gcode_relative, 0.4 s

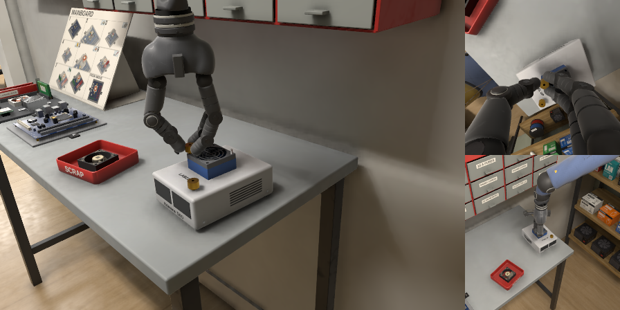R 635 -526 875, 1 0 -100, 49 -87 0, 4, tips 0 -15 176, 15 10 179, -15 14 179. Base. Camera 96 -845 1140, 83 36 -43, 38 -92 -5

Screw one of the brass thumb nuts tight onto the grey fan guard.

G91 G1 X1.1 Y-0.1 Z-0.3 A0.1 B0.5 C-35.4 S0.0
